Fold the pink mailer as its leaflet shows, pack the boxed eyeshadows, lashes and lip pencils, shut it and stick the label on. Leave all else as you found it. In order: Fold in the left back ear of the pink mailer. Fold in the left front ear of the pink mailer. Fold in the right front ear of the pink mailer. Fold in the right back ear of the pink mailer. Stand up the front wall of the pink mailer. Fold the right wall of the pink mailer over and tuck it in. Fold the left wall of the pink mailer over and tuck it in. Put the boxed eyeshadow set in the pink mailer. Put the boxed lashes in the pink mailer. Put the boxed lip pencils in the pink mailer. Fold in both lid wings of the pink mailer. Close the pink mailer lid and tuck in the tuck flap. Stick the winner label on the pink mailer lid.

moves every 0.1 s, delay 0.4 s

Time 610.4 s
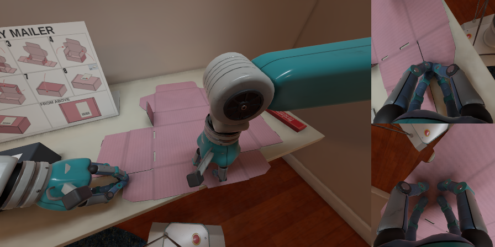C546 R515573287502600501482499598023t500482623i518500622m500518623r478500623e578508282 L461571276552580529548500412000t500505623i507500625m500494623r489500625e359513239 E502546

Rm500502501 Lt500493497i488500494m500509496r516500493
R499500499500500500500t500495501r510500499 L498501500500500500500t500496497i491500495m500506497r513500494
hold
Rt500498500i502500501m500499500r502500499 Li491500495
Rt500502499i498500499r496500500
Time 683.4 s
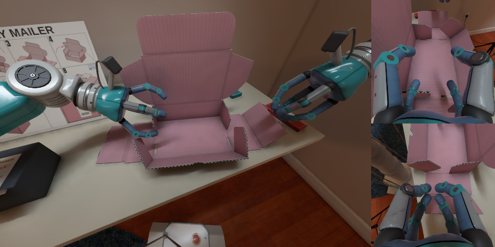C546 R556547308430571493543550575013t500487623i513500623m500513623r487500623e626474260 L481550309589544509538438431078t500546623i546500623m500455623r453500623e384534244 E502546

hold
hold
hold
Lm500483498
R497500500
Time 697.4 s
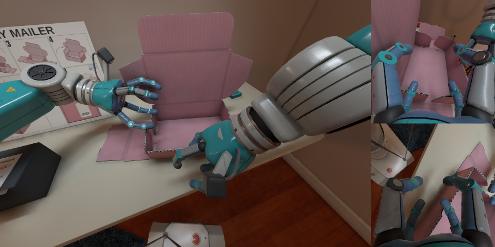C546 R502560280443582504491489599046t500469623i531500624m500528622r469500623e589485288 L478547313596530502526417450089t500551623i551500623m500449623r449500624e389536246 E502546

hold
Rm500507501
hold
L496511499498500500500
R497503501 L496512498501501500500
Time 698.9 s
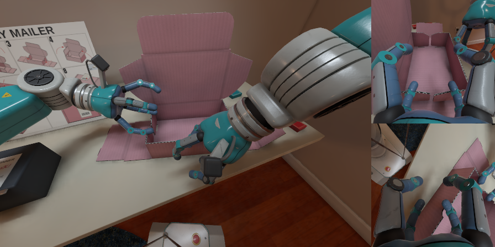C546 R502559284443582504491489599051t500469623i531500624m500533623r469500623e588482289 L478549310595531503524432431090t500551623i551500623m500448623r450500624e388537242 E502546

R498502498t500503500i496500500m500498500r504500500 Lr493500499
R502493487t500512500i487500500m500489500r512500500e530487490 Lm500478495r492500499
R508482476499501500500t500512500m500487500r512500500e539485485 Lm500479495r491500499
R514482484496505500500t500512500i486500500m500487500r513500500
R518490498491509500500t500505500i493500499m500486499r506500500 Lr490500499
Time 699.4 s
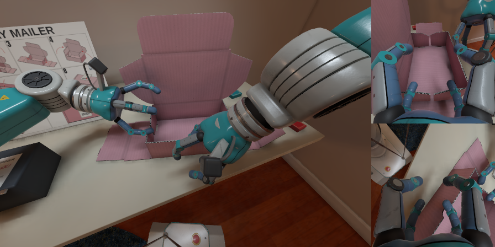C546 R502559284443582504491489599052t500469623i531500624m500534624r469500623e588482289 L478549310595531503523434428091t500551623i551500623m500447623r453500623e388537242 E502546

R520495508488511501500t500505500i494500499m500493499r506500500 Lm500480495
R522497510486512501500t500504499m500493499r505500499 Lm500481496r489500500
R522498510486512500500t500505498i492500497m500494497r508500497 Lr488500499
R520498509486512500500t500502500i499500500m500498500r502500500
R518498506484514501500t500504498i494500497m500494497r506500497 Lm500482496r488500499
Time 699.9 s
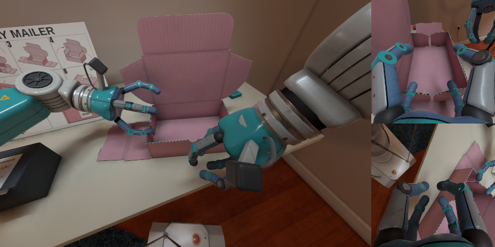C546 R508552278443582503499496600024t500482623i517500624m500520624r482500624e596479286 L478549310595531503523434429091t500551623i551500623m500447623r452500623e388537242 E502546

R518497508482518501500t500499501i502500501m500501501r498500501e525472480 Lr487500499
R518496512483520500500t500502499i496500498m500496498r504500498e533487473 Lm500483496
R517495511483520500500t500499502i503500502m500502502r497500502e536497469 L497512500m500483497r487500499
R517495510484518501500t500499501e539508465 Lm500484497r487500498
R519495512485517501500e542515461 Lr486500498
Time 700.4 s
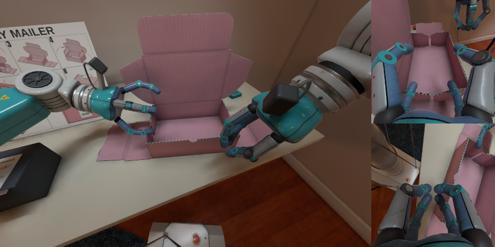C546 R521548285440580496523521595012t500487622i511500622m500513622r488500622e606466282 L478549310595531503523434429091t500551623i551500623m500447623r451500623e388537242 E502546

R525499517490512501500e543524458
R532503524494506503500e539531458 Lm500485497
R538506529497502504500 Lr485500498
R539507531499501504500
R539509531499500504500 Lm500486497
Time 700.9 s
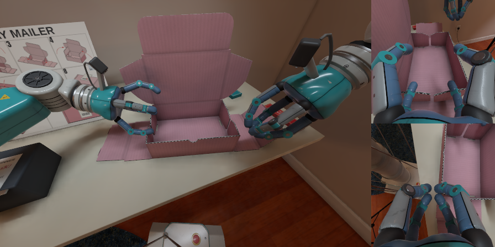C546 R535545294436577494544542579013t500487623i512500623m500513623r487500623e614459274 L478549310595531503523433429091t500551623i551500623m500447623r451500624e388537242 E502546

R538511530499500505500 Lr484500497
R535519525499500507500
R530528519499500508500e495549496 Lm500486497
R518523510500500506500e494543497 Lm500487497r483500497
R505511501500500502500e496525498
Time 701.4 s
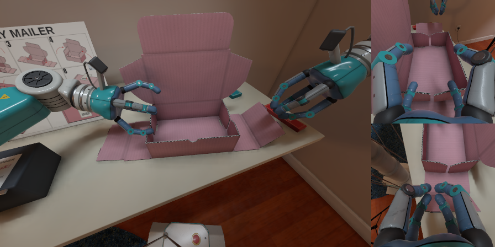C546 R556547309430571494545550574013t500486623i513500623m500513623r487500623e625469263 L478549310595531503523433429091t500551623i551500623m500447623r451500624e388537242 E502546

Lm500487498
R496501500
Lr483500497
hold
Lr482500496
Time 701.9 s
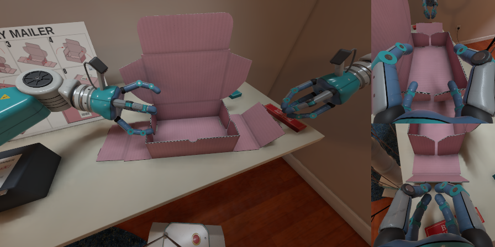C546 R570555318422562494538556574013t500486623i513500623m500513623r487500623e625483260 L478549310595531503524433429090t500551623i551500623m500448623r450500624e388537242 E502546

Rt500502500i498500500m500498500r502500500
R495512502499500501500t500505500i495500500m500495500r505500500e491525502 Lm500488498
R492527506499499504500t500505500r506500500e481544504
R490534503499499505500t500505500i494500500m500494500r506500500e477550504 Lr481500497
R488531499499500504500t500505500i494500500m500494500r506500500e478542503
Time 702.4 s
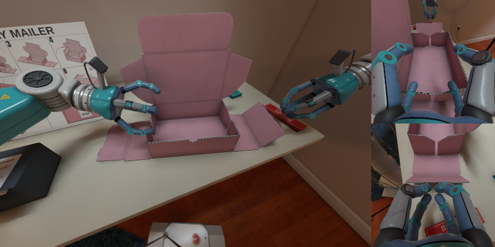C546 R570555318422563494538555574013t500486623i513500623m500513623r487500623e625483260 L478549310595531503524433429090t500551623i551500623m500448623r450500623e388537242 E502546

R483525497499501503500t500505499i494500499m500494499r506500499e479532504 Lm500488498
R480520497t500503498i495500497m500495497r505500497 Lm500489498
R479512498t500506497i491500495m500491495r509500495
R479504497
R477501496
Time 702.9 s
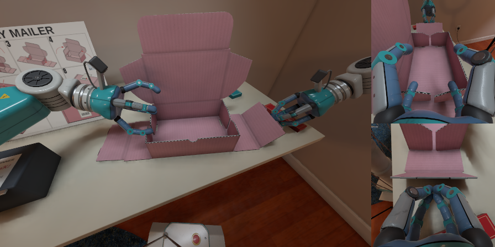C546 R566567320418557492534559574003t500492624i508500624m500508624r492500624e618498261 L478549310595531503524433429090t500551623i551500623m500448623r450500623e388537242 E502546

R477501497500499499500t500506497i491500496m500492496r510500496
R482500498t500513493i481500489m500482489r519500489 Lm500489499
R489498498t500522485i469500476m500470476r532500475 Lr481500497
R489493498500500499500t500528477i462500462m500462463r539500461 Lm500490499
R487487498500500498500i463500463r538500462
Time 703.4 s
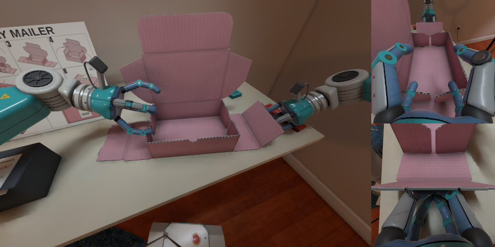C546 R558572319417556493533559573000t500493624i507500624m500507624r493500624e614503262 L478549310595531503524433429090t500551623i551500623m500448623r449500623e388537242 E502546

R485483498500499497500
R484483499500499496500m500464464 Lm500490498
R484483499500500494500e504486504
R483484499500499493500
R481484499500499493500
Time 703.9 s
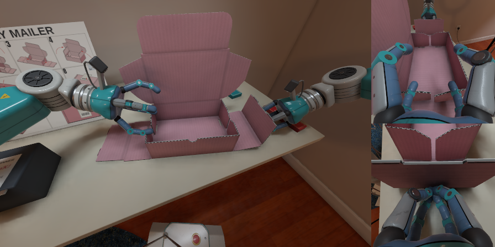C546 R553571319418557494535558573000t500495623i505500623m500505623r495500624e615501263 L478549310595531503524433429090t500551623i551500623m500448624r449500623e388537242 E502546

R480486498500500494500 Lr483500496
R485492498500500496500 Lm500491498r484500496
R490497499
Lm500491499
Lr483500497
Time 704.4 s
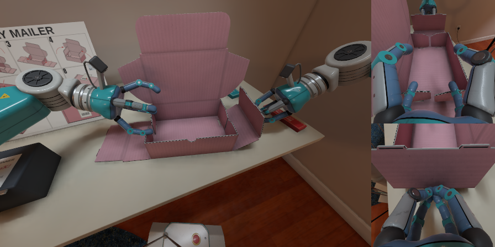C546 R547561319424564493540554574000t500495623i505500623m500505623r495500624e617492267 L478549310595531503524433429090t500551623i551500623m500448623r448500624e388537242 E502546

Rt500526479i463500464
R493500500t500519484i470500472m500470473r531500471
R490499500t500499495i493500491m500494491r507500490
R488497500t500481501i519500500m500519500r481500499
R489496500t500477501i526500500m500526500r474500500
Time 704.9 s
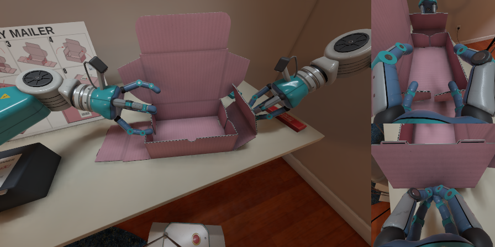C546 R545559318426567494541553574000t500495623i505500623m500505623r495500624e616489268 L478549310595531503524433429089t500551623i551500623m500449623r449500623e388537242 E502546

R489496500500499499500t500479503i524500502m500524502
R489496499t500481501
R489496500t500485501
R489497500t500488500 Lm500490499
R489497500t500498500
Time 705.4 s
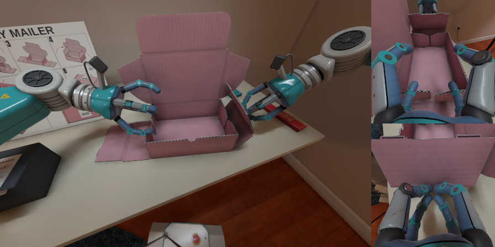C546 R542557319426567494541553574019t500483622i516500622m500516622r484500622e615489269 L478549310595531503524433429089t500551623i551500623m500449623r449500623e388537242 E502546

R490497500t500505500i503500501
R490498501500500500500i503500501
R489501502500500501500i504500501
R488502502500500502500t500502500
R488503502
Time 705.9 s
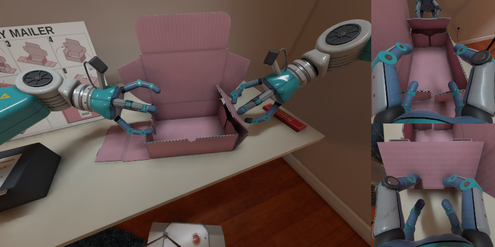C546 R537555319426567493540553575056t500462623i530500622m500532623r469500623e613488271 L478549310595531503524433429089t500551623i551500623m500449623r449500623e388537242 E502546

R489503502 Lm500489498
R490503502
R491503501500500497500i502500501
R492504501500500496500 Lr484500497
R492504501500500493500
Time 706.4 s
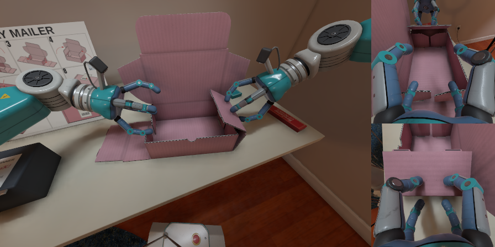C546 R533554320424565493539554575050t500468623i532500623m500532623r468500623e611490273 L478549310595531503524433429089t500551623i551500623m500449624r449500623e388537242 E502546

R492505501500500487500i499500500e498488506
R492504502501500484500m500500501e495481510
R493503502501500483500e494483509
R493504501501500483500i499500500
R493505501501499483500i499500500
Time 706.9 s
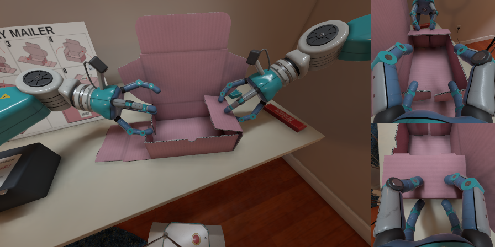C546 R530555321426567493541552575050t500469623i534500624m500532623r468500623e608488276 L478549310595531503524433429089t500551623i551500623m500449623r449500623e388537242 E502546

R493507501502499482500
R494509501503500482500i499500500
R494511500504501482500 Lr484500498
R494512501504501483500i498500500e488492505
R495515500503500485500
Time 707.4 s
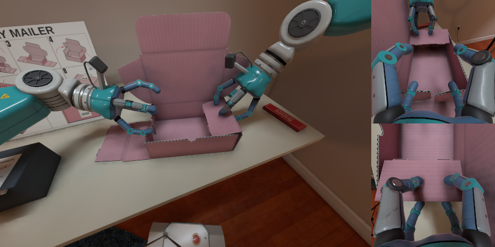C546 R528557322451587495554535576050t500469623i533500623m500532624r468500623e598475286 L478549310595531503524433429089t500551623i551500623m500449623r449500623e388537242 E502546

R497519500503500488500
R498516499502500493500
R499508499
hold
Lr483500497
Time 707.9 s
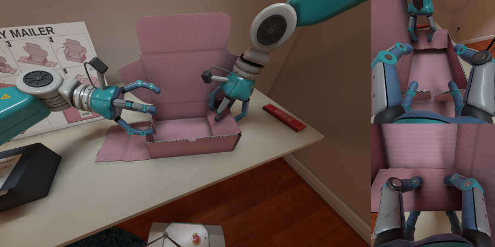C546 R526563323480598502562512577050t500468623i532500623m500532624r468500623e581469293 L478549310595531503524433429089t500551623i551500623m500449623r449500624e388537242 E502546

Rm500497499r501500500
R499503499t500499500m500494499r505500500
R500503499
Rm500495500r505500500 Lr483500496
R501502499m500496500r505500500
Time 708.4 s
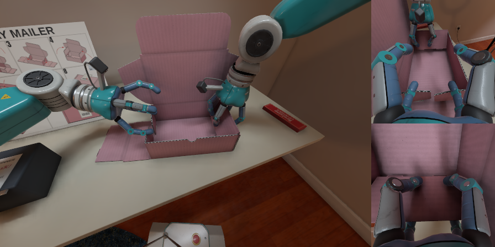C546 R527567323486599504563506577050t500468623i531500623m500532624r468500623e578470294 L478549310595531503524433429089t500551623i551500623m500449623r449500624e388537242 E502546

R502503499m500496500r505500500
R502503499m500496500r505500500
Rm500496500r505500500 Lm500488498
R502502499i499500500m500496500r505500500
R503503499m500495500r505500500
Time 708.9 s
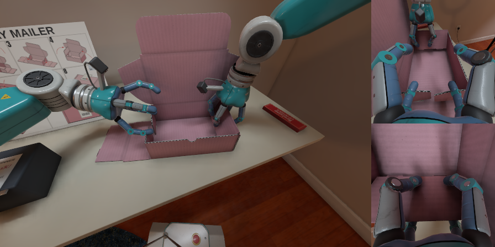C546 R527567323486599504563506577045t500467623i532500623m500526623r474500623e578470294 L478549310595531503523433429089t500551623i551500623m500449623r449500624e388537242 E502546

R503503500r505500500
R503503500m500495500r505500500
R502504499t500501500m500495500r505500500
R502504499t500501500m500495500r501500500
R501505499t500507498i488500496m500491495r510500495
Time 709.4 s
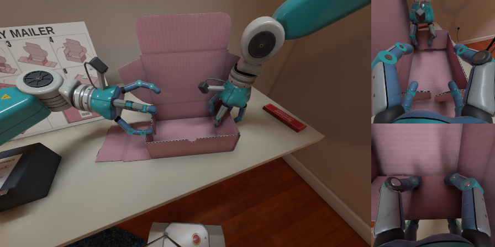C546 R528567323485599504563506577041t500466623i533500624m500521623r480500623e579470293 L478549310595531503523433429089t500551623i551500623m500449623r449500623e388537242 E502546

R501505499t500519493i472500488m500477485r524500484
R501505499t500529487i460500477m500467473r534500472
Rt500528487i461500477r532500474
Rt500517492i471500484m500477483r524500482
Rt500513493i474500484m500476480r525500480
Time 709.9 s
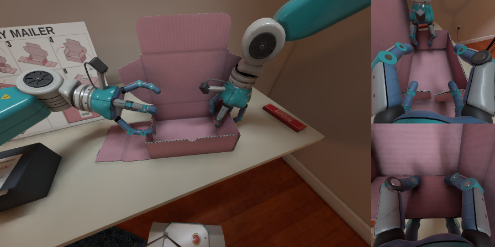C546 R528568323485599504563506577035t500466623i532500623m500515623r485500623e579471293 L478549310595531503523433429089t500551623i551500623m500449623r449500623e388537242 E502546

Rt500514493
Rt500514492r525500479 Lt500498500i498500500m500492499r489500498
Ri474500483r525500480 L500505499t500495500i495500500m500502500r501500500
L505496501500500500500i495500500m500504500r504500500
R496499499 L513488502i495500500m500505500r505500500
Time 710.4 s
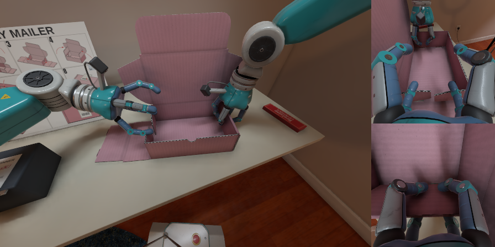C546 R529569324487599504563506577013t500480619i519500620m500507618r494500618e579471293 L478549310595531503524433429089t500551623i551500623m500449623r449500623e388537242 E502546

Ri475501484m499476481 L520482502501500500500t500497500i495500500m500505500r505500500
Rt500507496i483501490m499483488r518501487 L517487499504501506500i495500500m500505500r505500500e519497528
Rt500506497i484501492m499484489r516501489 L509494496507501512500t500496500i495500500m500505500r505500500
Ri484501492m499484489r516501489 L504500493509501515500t500495500i495500500m500505500r505500500
Ri484501492m499484490r516501489 L503501493510501516500t500495500i495500500m500505500r505500500
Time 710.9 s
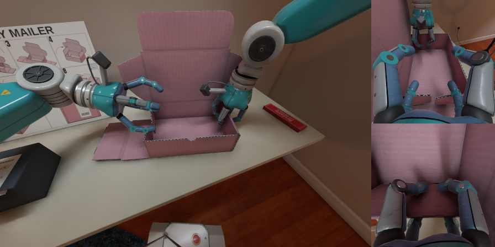C546 R529569323487599504563506577013t500480619i519500620m500507618r494500618e579471293 L480547310595532503524434429083t500547623i547500623m500451623r451500623e389536244 E502546

Ri484501491m499485489r516501489 L503501493510502516500t500495500i495500500m500505500r505500500
Ri484502491m499485489r516501489 L503501494509502516500t500495500i495500500m500505500r505500500
Ri484502491m498485489r517500487 L503501494509502516500t500495500i495500500m500505500r505500500
Ri484502491m498485489 L504501493509502515500t500495500i495500500m500505500r505500500
Ri484502491m498485490 L507502494509505514500t500495500i495500500m500505500r505500500
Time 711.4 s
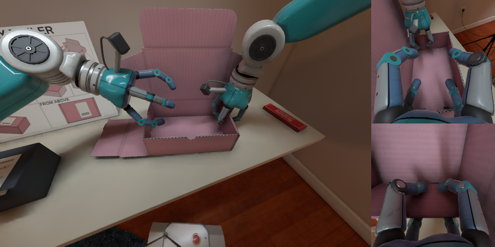C546 R529569323486599504563506577014t500479619i519500620m500507618r494500619e579471293 L488542308586551506535450421069t500541623i540500623m500459623r458500623e387533250 E502546

Ri484502491m498485490 L509503496509509512500t500495500i495500500m500505500r505500500
Ri484502491m498485490 L510503498509512511500t500495500i495500500m500505500r505500500
Ri484503491m498485490r518500486 L511503497509512511500t500495500i495500500m500505500r505500500
Ri484503491m498485490r517500487 L511503497509512511500t500495500i495500500m500505500r505500500e543490535
Ri484503492m498486491 L511503497509512511500t500495500i495500500m500505500r505500500
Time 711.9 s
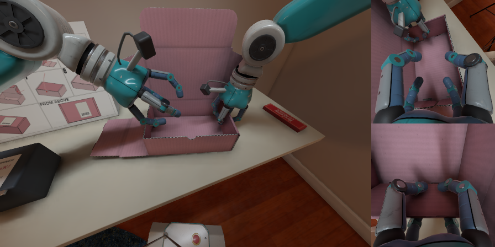C546 R529569323486599504563506577014t500479619i519500620m500507618r494500619e579471293 L491543305569572513542476412055t500534623i533500623m500465623r465500623e388528259 E502546

Ri484503492m498486491r518500487 L511503498509512511500t500495500i495500500m500505500r505500500
Ri484503491m498486491r518500486 L511503498509512511500t500495500i495500500m500505500r505500500
Ri484503491m498486491 L511503497509512511500t500495500i495500500m500505500r505500500
Ri484503491m498486491r519501485 L511503497509512511500t500495500i495500500m500505500r505500500
Ri484503492m498486492r519501485 L511503497509512511500t500495500i495500500m500505500r505500500
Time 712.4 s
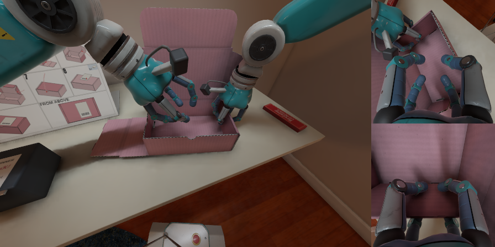C546 R529569323486599504563506577014t500479619i519500620m500507618r494500619e579471293 L497544304555583513524500403041t500526623i526500623m500472623r472500623e395523270 E502546

Ri484504492m498487492 L511502497509512511500t500495500i495500500m500505500r505500500
Ri484504492m498487492r520501484 L511502497509512511500t500495500i495500500m500506500r505500500
Ri484504492m500484488r520501484 L511503497509512511500t500495500i495500500m500506500r505500500
Ri484504491r520501483 L512504497508513511500t500495500i495500500m500506500r505500500
Ri484504492r520501483 L513504498507513511500t500495500i495500500m500506500r506500500e557483512
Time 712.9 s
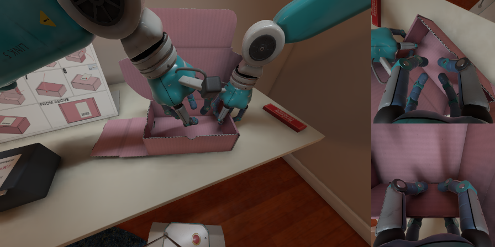C546 R529569323486599504563506577014t500479619i519500620m500507619r494500619e579471293 L504545302540590517499519402027t500519623i519500623m500479623r479500623e406516281 E502546

Ri484504492r521501483 L517504498504512512500t500495500i495500500m500506500r506500500e563483509
Ri484504491r521501482 L521505499501512513500t500495500i494500500m500506500r506500500
Ri484504492r521501482 L523506500500513514500t500495500i494500500m500506500r506500500
Ri484504492r521501482 L523505499500513514500t500495500i494500500m500507500r506500500
Rt500506497i485504492r521501481 L524503496499514513500t500495499i494500499m500506499r507500499
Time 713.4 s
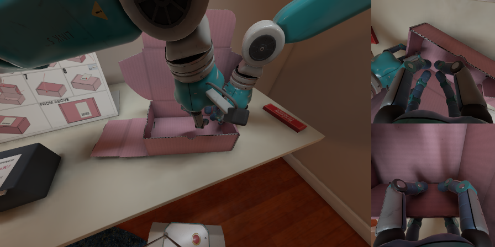C546 R529569323486599504563506577014t500479619i519500620m500506619r494500619e579471293 L510546301526594524474530408013t500512623i514500623m500486624r485500623e419509288 E502546

Ri485504492r521501481 L525502493499514512500t500496498i494500497m500505497r505500497
Ri485504492r522501481 L518501492500511508500t500494497i490500495m500509495r509500495
Ri485504492r522501481 L508498492t500494497
Ri485504492r522501480 L501497492500504499500t500494497
Ri485504492r522501480
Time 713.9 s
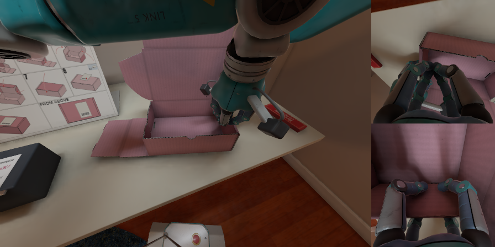C546 R529569323486599504563506577014t500479619i519500620m500506618r494500618e579471293 L524549301505598521443520420000t500506624i508500625m500493625r491500625e441500290 E502546

Ri485504492r522501480 L502497491
Rt500506498i485504493r522501480
Ri485504493r522501480 Li491500496
R497500496i485504492r523501479 Li492500496
Ri485504492r523501479 Lt500495497
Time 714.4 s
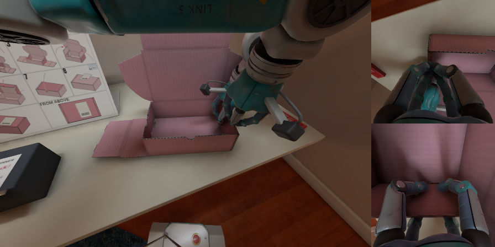C546 R529569323486599504563506577014t500479619i519500620m500506618r494500618e579471293 L528550301498598520436514425000t500506624i508500625m500494624r492500624e449497289 E502546

Ri485504493r523501479 Lr508500496
Ri486504493r523501479
Ri486504493r523501479
Ri486504493m500485489r522501479 Lr507500496
Rt500506497i486504493r522501479 L501500491
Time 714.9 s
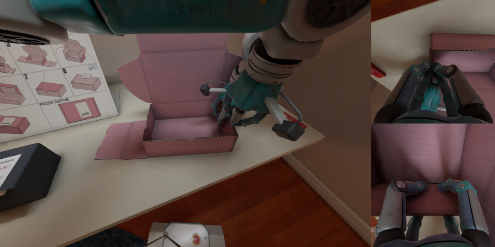C546 R529569323486599504563506577014t500479620i520500620m500506618r494500618e579471293 L528550301498598520436514425000t500506624i508500625m500494624r492500624e449497289 E502546

Ri487504493r522501479 L499504491500504498500i493500496
Ri487504494r522501480 L498506491500505499500m500507496
Ri486504493r523501479 L498506491e528501487
Ri486504494m500484489 L499507491t500496497
Ri486504493r523501478 L499508491
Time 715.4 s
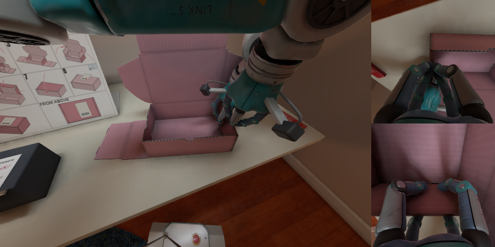C546 R529569323486599504563506577014t500479620i520500620m500506618r494500618e579471293 L528551301498598520436514425000t500506624i507500625m500494624r492500624e449497289 E502546

Ri486504493r523501478 L497511492r507500497
Rt500509496i482504491m500481486r525501475 L496514492i495500498
Rt500512494i478503487m500478482r527501471 L496514491
Rt500514493i475503485m500476479r529500468 L496514491m500507497
Ri475503485 L496513491t500496498i496500499m500506498
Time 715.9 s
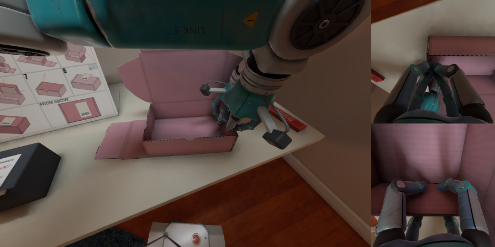C546 R529569323486599504563506577014t500479620i520500620m500506618r494500618e579471293 L527554301499598521435515426000t500506623i506500623m500493624r492500624e448500289 E502546

Ri476503485m500477480 Lt500496497i497500499
Rt500510495i480503489m500480484r527500472 Lm500506498
Rt500506497i486504493m500484489r523500479 Lt500497497
R498499498499501501500t500502499i490504496m500488493r519500485 Lt500497498m500505499
Rt500500499i494504497m500491494r516500487 Li498500500m500505499
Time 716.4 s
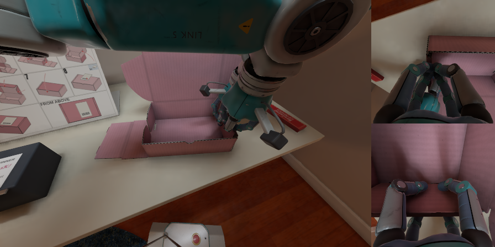C546 R529569323486599504563505577014t500479620i519500621m500506618r495500618e579471294 L527555302499598521435516425000t500507623i505500622m500493622r492500624e447500289 E502546

R498500498499502500500t500499500i495503498m500493496r513500490
Ri495503497m500494497r506500497 Lt500497498
R498501498500501500500i495502497 Lm500504499
R498501498t500501499i493502496m500493495r507500496 Lr506500497
R498501498499501500500t500505499i489502496m500488495r512500495 Li499500500
